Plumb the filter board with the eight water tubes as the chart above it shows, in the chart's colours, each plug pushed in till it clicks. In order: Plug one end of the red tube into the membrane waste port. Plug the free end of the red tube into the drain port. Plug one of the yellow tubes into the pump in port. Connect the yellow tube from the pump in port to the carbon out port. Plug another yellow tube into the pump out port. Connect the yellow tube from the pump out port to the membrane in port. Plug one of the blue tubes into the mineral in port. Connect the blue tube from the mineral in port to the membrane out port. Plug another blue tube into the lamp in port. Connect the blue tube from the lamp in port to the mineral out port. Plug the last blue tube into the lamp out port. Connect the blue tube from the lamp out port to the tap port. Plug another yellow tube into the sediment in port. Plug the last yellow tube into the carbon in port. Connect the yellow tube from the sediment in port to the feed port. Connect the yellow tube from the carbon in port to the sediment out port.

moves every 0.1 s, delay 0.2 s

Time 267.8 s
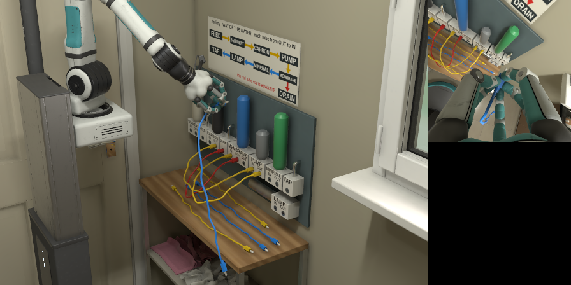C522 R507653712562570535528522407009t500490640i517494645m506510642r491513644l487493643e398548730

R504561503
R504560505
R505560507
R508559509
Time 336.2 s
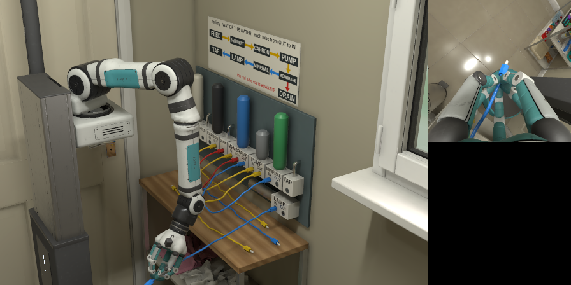C522 R458770645456580459454519587005t500490644i510497645m504509644r491509646l487497645e473619679

hold
hold
R497500499t500501500
R496500498t500499501i499500500m501499500r503499499l503500499
R494500497t500496501i502499501m503501501r501501500l501499500
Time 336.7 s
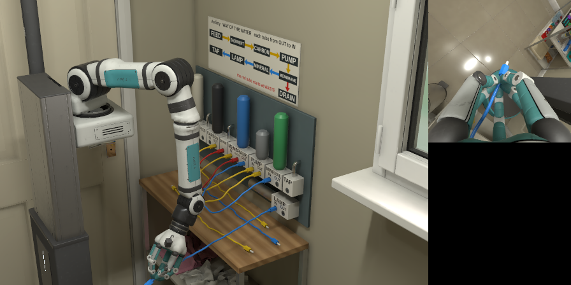C522 R457770645456580459454519587005t500491644i510497645m504509644r491509646l487497645e473619679

R493500495t500495501i504498501m504503502r500503500l499498501
R493500494t500496501i504499501m504503502r500502501l498499501
R494500495r500502500l499499501
R495500496i506498503r501501500
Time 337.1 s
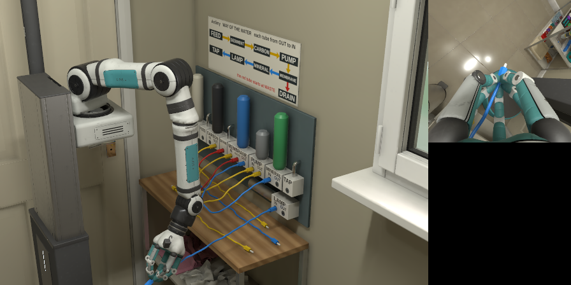C522 R456770644456580459454519587012t500486646i510497644m507511645r490512646l486496646e471619677

R496500498
R497500499r501499499
Ri501499501
Rr502498499l502500499
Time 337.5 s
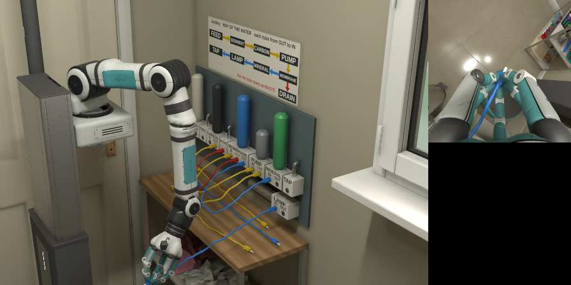C522 R454771642456580459454519587015t500485646i515495647m509512646r490514647l484495647e471620676

hold
Rt500501500i497501500m499499500r501499500
R499499501t500505500i498501499m497496500r500499500l502501499
R500499501
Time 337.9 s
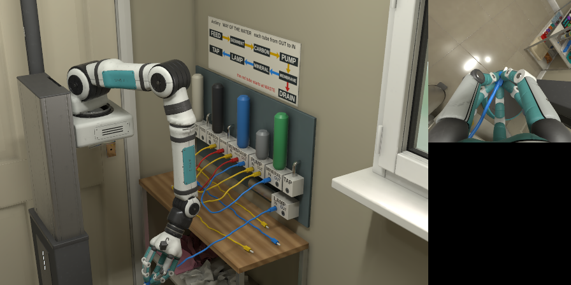C522 R454771642456580459454519587015t500485646i517494648m509512646r490514647l484495647e471620676

R501499502t500505500m498498500r500499499
R503498504t500506496i489504494m494492494r507490494l511503494
R507497508500501499500t500517488i474509482m484478480r517476481l527509481
R512496512499503499500t500526479i464512469m478469466r523468468l537512468
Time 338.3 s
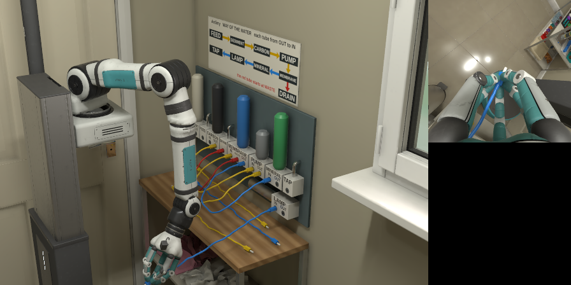C522 R454771643456580459454519587013t500488647i514495647m508511648r490514647l484495647e471620676

R517494517498511497500t500521485i472509478m481474475r519473476l531511476
R521491521496519495500m482475476
R526487525495526492500t500522484i471509476m481474474r519473475l531511475
R530484528495531491500t500525481i468510471m479471469r521470470l534512470
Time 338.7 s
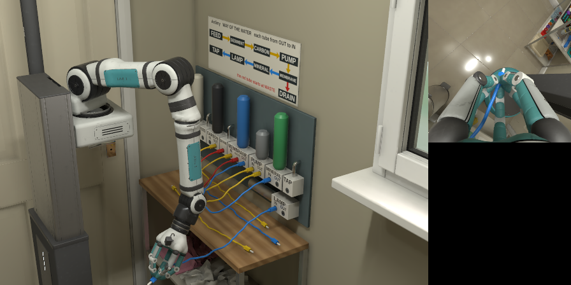C522 R461769648454581462465522591007t500490645i509497644m506509646r493512646l488495645e475618683

R529483528497533491500t500527478i465511467m477468464r522468465l537513465
R528483526498534490500t500528477i464512465m476467462r523466463l538514463
R527483525500535490500
R526482524501535491500
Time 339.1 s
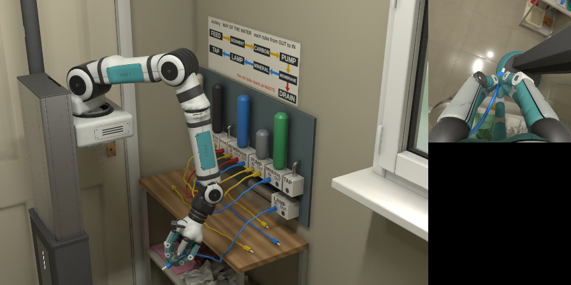C522 R472763659451584475504530595007t500490645i509497644m506509646r493512645l488495645e477613688

R524482523503535492500
R524483523504534493500
R524483522505534493500
R523483523507535494500
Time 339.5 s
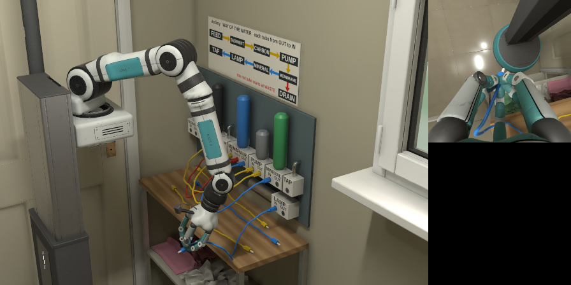C522 R483757670456590500554527580006t500490645i509497644m506508646r493511645l488495645e475607689

R522482522508535495500
R522483522509535496500
R522483522510534496500
R522483523511534497500
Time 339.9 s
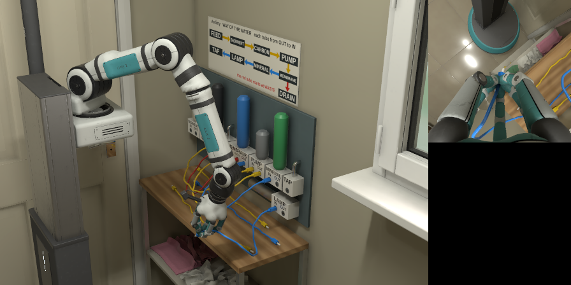C522 R495750681471592526588515545006t500490645i509497644m506508646r493511645l488495645e472602688

R522483523512534498500
R523483524513534499500
R523484525514533499500
R524485525515532500500
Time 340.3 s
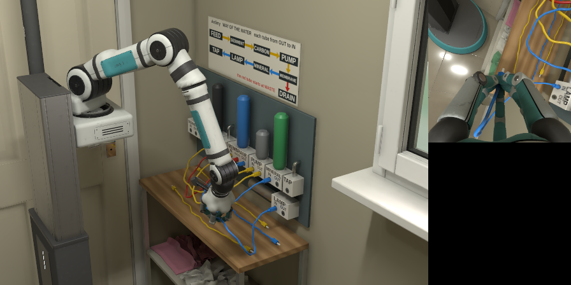C522 R506743691493587549600509499006t500490645i509497644m506508646r493511645l488495645e469598686

R525485526516532501500
R526486528517532502500
R527487530517532502500
R528489532517532503500
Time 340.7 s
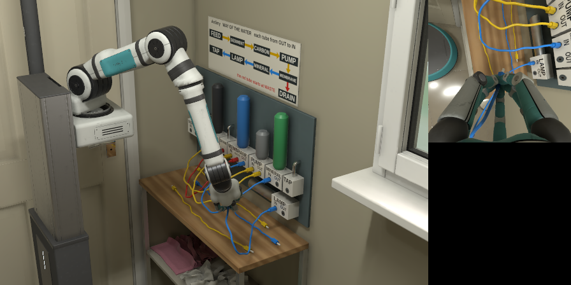C522 R518736702520575563588514455006t500490645i509497644m506508646r493511645l488495645e468597686

R531493534517531504500
R532497534517530504500
R529502529515526503500
R522505522511520502500
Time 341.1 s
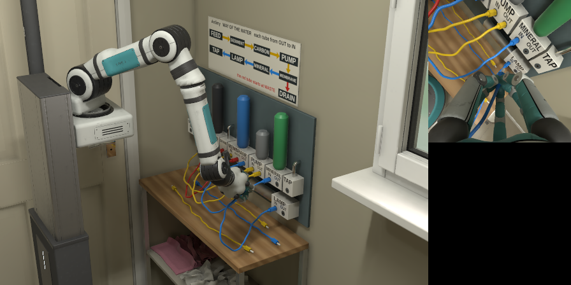C522 R532731716546561564559533426006t500490645i509497644m506508646r493511645l488495645e472597692

R515505514507514501500
R509503509505509501500
R504502505503505500500t500526479i467510469m478469465r521469467l535514467
R502500502t500521485i473509477m481474474r517474476l529512476
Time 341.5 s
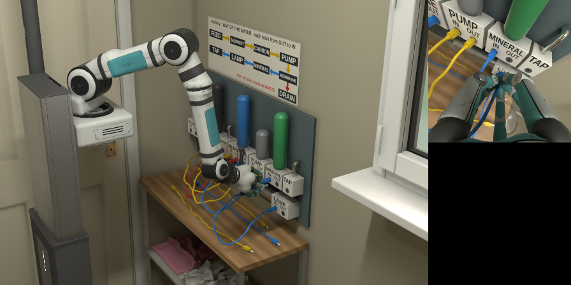C522 R544733725563553557533548419006t500490645i508498644m506508646r494511645l489495645e477602699

R500500501501501500500t500520486i474508479m482475476r516475478l528511478
hold
R499500501l528511477
hold
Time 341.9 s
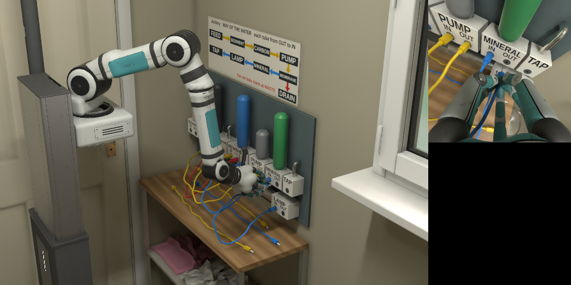C522 R545733726565551556529551419006t500490645i508498644m506509646r494511645l489494645e478603701

hold
hold
R502499502502502495500
R506500505504504492500
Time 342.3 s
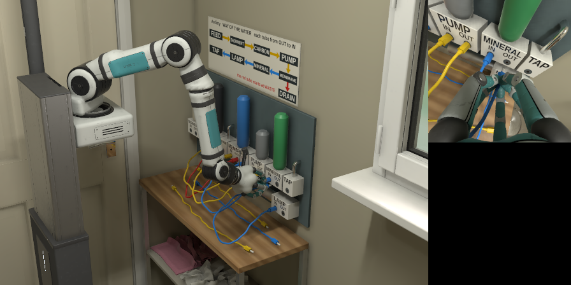C522 R546733727565551556529551419006t500490645i508498644m506509646r494511645l489494645e479603701

R508501506504503494500t500522484i472509476m481474473r517473475l530512475
R508501505t500521485i474508478m482475475r516475477l528512477
R506501504
R503501503
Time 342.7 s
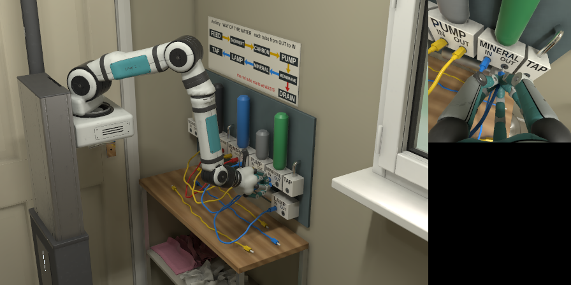C522 R549734728571543556530553420006t500490645i508498644m506509646r494511645l489494645e480608701

R502502502
R501502501
R501501501
R501499501
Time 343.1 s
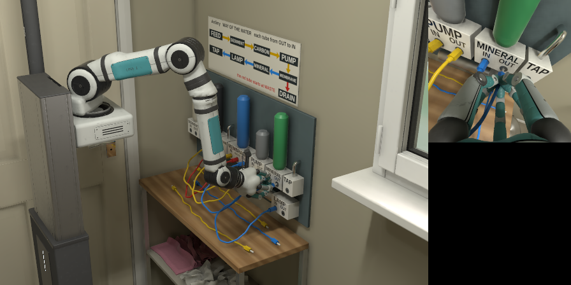C522 R551735730571543556530553420006t500490645i508498644m506509646r494511645l489494645e481609702

R501499502t500523483i471509475m480472471r518472473l531513473
R502498502t500526480i468510470m478470466r520469468l534514468
R503498503t500528476i465511465m477468461r522467463l537515463
R504499503
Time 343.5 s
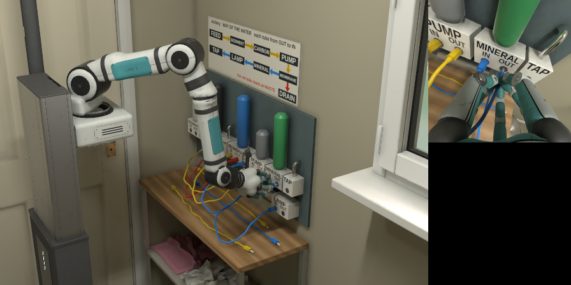C522 R551735730571543556530553421006t500490645i508498644m506509646r494511645l489494645e482610703

R504499503t500526480i468510470m478470467r520469469l534514468
R504499504t500528478i465511466m477468462r522467464l537515464
R503499503t500528477i465511465
hold
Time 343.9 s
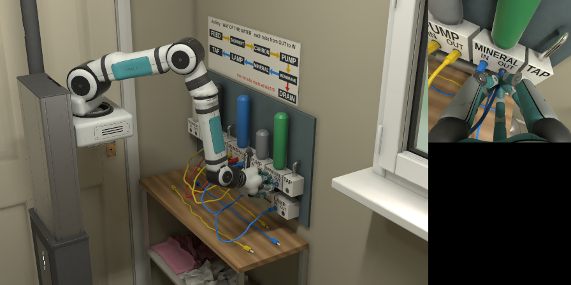C522 R553735730571543556530553421006t500490645i508498644m506509646r494511645l489495645e482610704

hold
hold
R504499503
R506499504
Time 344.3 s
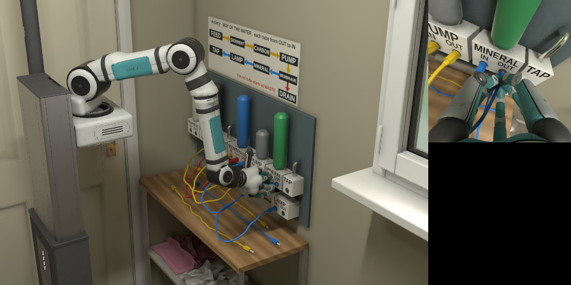C522 R553735731571543555530553420006t500490645i508498644m506509646r494511645l489495645e482610704

R508499506
R510499507
R511499507
R510499507
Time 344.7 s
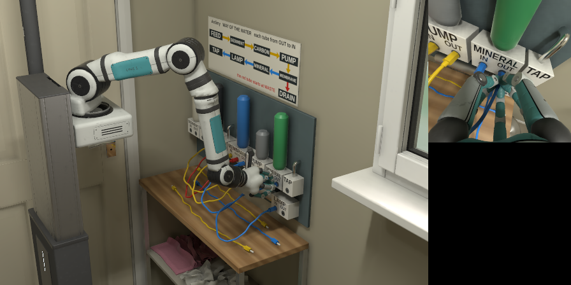C522 R554735731571543555530553420006t500490645i508498644m506509646r494511645l489495645e482610705

R510499507
hold
hold
hold
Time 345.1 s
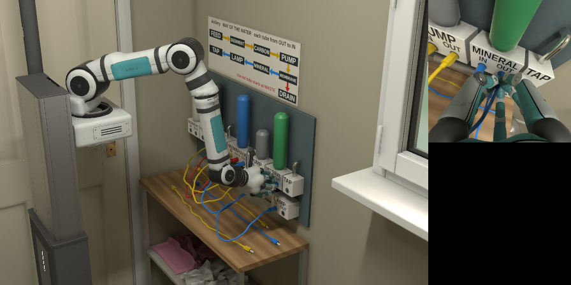C522 R554735731571544555530553420006t500491645i508498644m506509646r494512645l489495645e482610705

R504499503t500526479i467510468m478469464r521468466l536514466
R499498499t500514488i480506482m486480479r514478480l524509480
R496497498t500494498i503499498m501500496r499498496l500502496
R494496497t500483501i518494502m510513500r490510501l486497501
R490493493t500481503i518494504m511515502r488512502l483497502
R485489489t500487503r488512503l483497503
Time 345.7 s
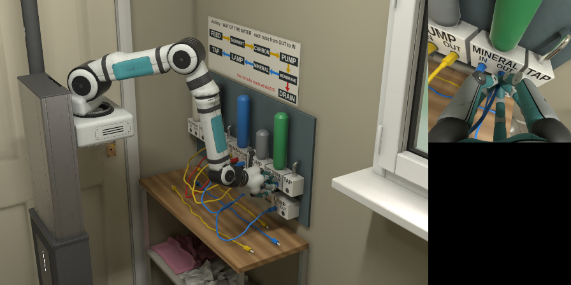C522 R554735731571544556530553420008t500489644i509497643m507509645r494512645l489494645e482610704

R483483486500500501500m504506502r495506502l493498502
R481478486499499503500r500501500
R470479496499495507500l502500500
R461483511499490511500
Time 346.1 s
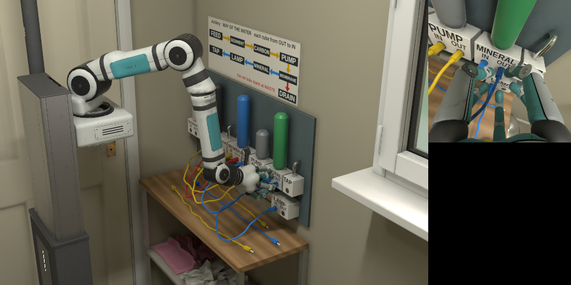C522 R548729726571544555529553420042t500472647i526492647m517523647r482524647l472491647e478602700

R460489529497486513500
R463493543496482513500
R466496550494479511500
R468497551493478510500
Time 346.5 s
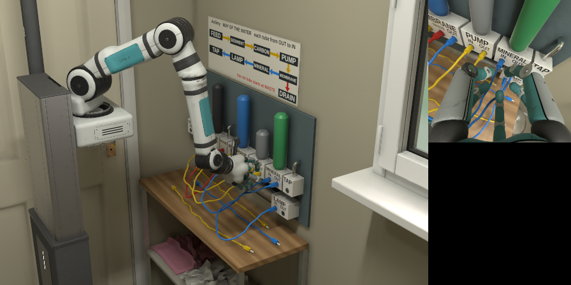C522 R534724731557554562532555423041t500471647i527491647m517523647r483523646l473491647e473592702

R469497552491477508500
R469497552490476507500
R469497552489475505500
R469497552488474503500
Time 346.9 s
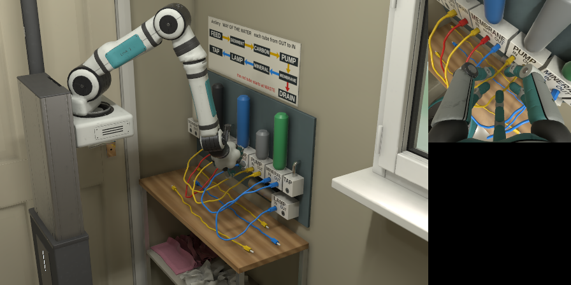C522 R520723753527567569547553429041t500471647i527491647m517523647r483523646l473491647e472584716

R468498552487474501500
R468498551487474499500
R468499551488474497500
R468500552488474495500
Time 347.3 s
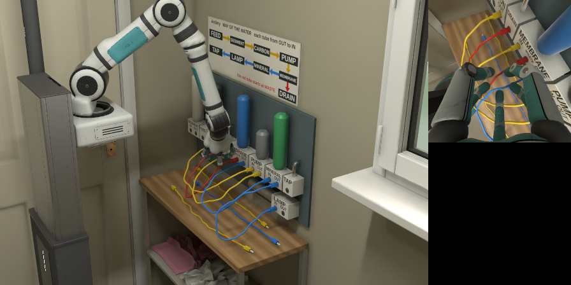C522 R507723775499580560569544442041t500471647i527491647m517523647r483523646l473491647e468578734

R467501552489474494500
R467503551490474492500
R467507550491474491500
R468510549491475491500
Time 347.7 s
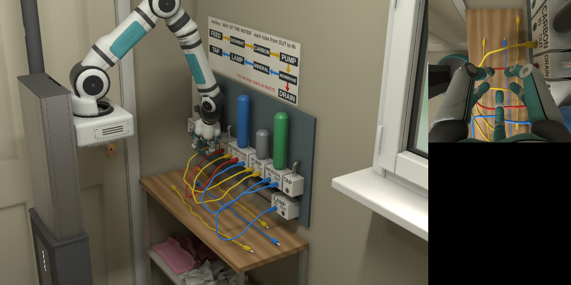C522 R491724800484591538591528470041t500471647i527491647m517523647r483523646l473491647e458576759

R469517546492477491500
R472525543494479490500
R477538534494481491500
R485547525495484492500
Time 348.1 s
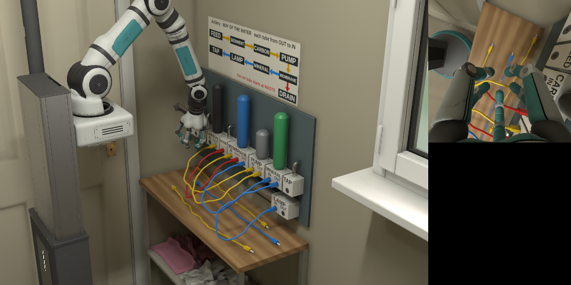C522 R480729819486597522599514499041t500471647i527491647m517523647r483523646l473491647e452579773

R494554515497491495500
R503556509499497498500
R512556507
R518552508
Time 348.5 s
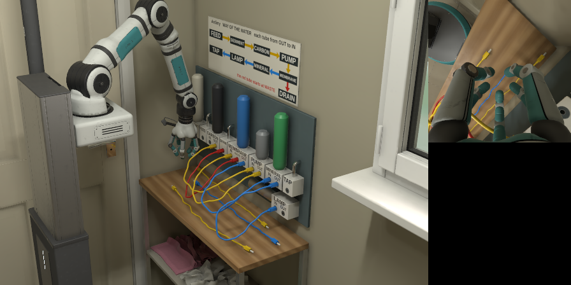C522 R473748831493599511598504521041t500471647i527491647m517523647r483523646l473491647e450594789

R519540509
R518527510
R515516508
R511510504
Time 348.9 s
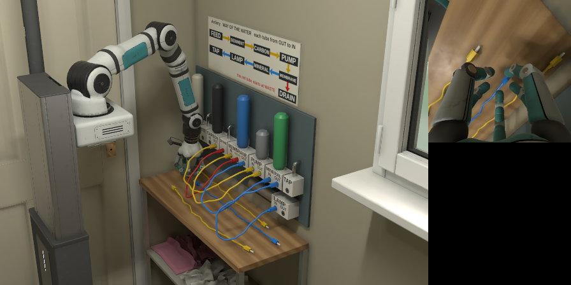C522 R480771835493599511598505521041t500471647i527491647m517523647r483523646l473491647e456616795

R507504502
R503501501
R501500500
hold
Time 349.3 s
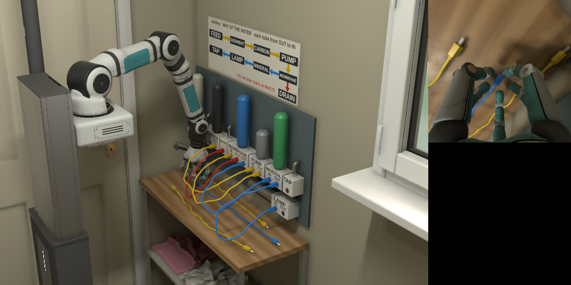C522 R485776838493599511598504521041t500471647i527491647m517523647r483523646l473491647e458623795

hold
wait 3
R500498498
hold
R501499498
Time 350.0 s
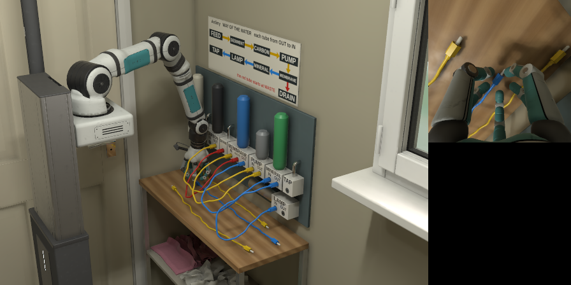C522 R485776838493599511598504521041t500471647i527491647m517523647r483523646l473491647e459624795

hold
hold
hold
hold
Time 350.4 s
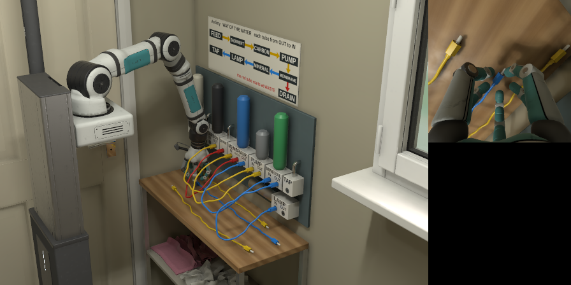C522 R486776838493599511598504521041t500471647i527491647m517523647r483523646l473491647e459624795

hold
R502504496501498500500
R504509493501497500500
R503511494
R501510497
R500508498
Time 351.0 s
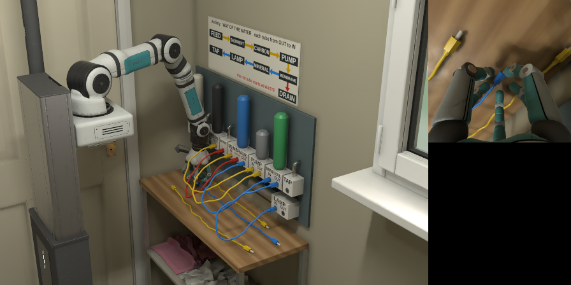C522 R487780836493599512597504524041t500471647i527491647m517523647r483523646l473491647e460627794

R500506499
hold
R499501498
hold
